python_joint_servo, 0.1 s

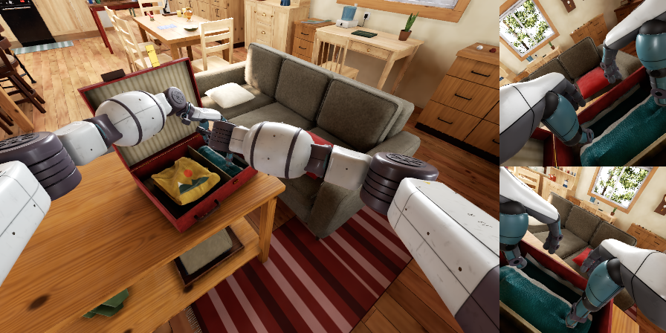R joints 89 16 -83 82 20 -85 105, 863 46 872, 23 7 -97, 82 -54 16, 88, tips 21 -10 153, 30 99 155, 6 97 155. L joints 95 28 -82 50 113 -45 -48, 955 145 874, 5 -14 -99, -59 79 -14, 56, tips 21 -20 153, 30 -96 155, 6 -97 155. Torso joints 484. Base. Head 0 45. Camera 195 0 1450, 71 0 -71, 0 -100 0
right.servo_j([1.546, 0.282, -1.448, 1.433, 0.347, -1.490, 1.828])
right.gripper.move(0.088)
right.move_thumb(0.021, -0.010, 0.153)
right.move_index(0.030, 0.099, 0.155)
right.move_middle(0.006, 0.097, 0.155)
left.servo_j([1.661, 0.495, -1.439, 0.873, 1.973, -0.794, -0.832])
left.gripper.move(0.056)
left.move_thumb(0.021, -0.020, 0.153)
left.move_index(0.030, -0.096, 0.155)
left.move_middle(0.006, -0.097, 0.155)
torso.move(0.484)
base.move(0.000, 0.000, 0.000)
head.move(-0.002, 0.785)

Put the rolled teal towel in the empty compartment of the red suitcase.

right.servo_j([1.551, 0.276, -1.442, 1.415, 0.372, -1.501, 1.807])
right.gripper.move(0.080)
right.move_index(0.030, 0.088, 0.155)
right.move_middle(0.006, 0.092, 0.155)
left.servo_j([1.667, 0.481, -1.443, 0.848, 1.969, -0.803, -0.824])
left.gripper.move(0.042)
left.move_thumb(0.021, -0.029, 0.153)
left.move_index(0.030, -0.091, 0.155)
left.move_middle(0.006, -0.091, 0.155)
